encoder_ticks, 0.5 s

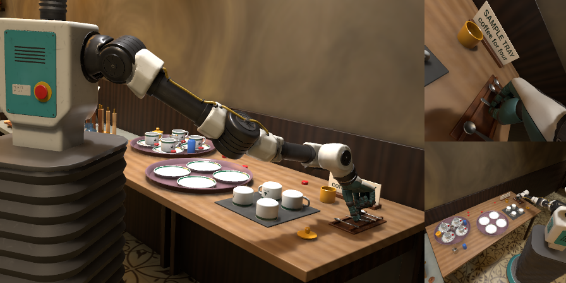R joints 17 56 44 45 -39 -9, 352 -787 822, -12 -23 -97, 88 -47 0, 0, tips 15 39 124, 17 54 126, 6 44 72, -10 40 64, -21 39 58. Torso joints 369. Base. Camera -1026 -706 1320, 94 26 -22, 27 -96 5
2238,2682,2547,2555,1604,1944,0,15,39,124,17,54,126,6,44,72,-10,40,64,-21,39,58,369,0,0,2048

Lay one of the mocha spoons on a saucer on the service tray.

2112,2779,2707,2605,1553,2070,0,16,45,123,17,47,124,6,44,67,-10,41,59,-21,40,54,369,0,0,2048
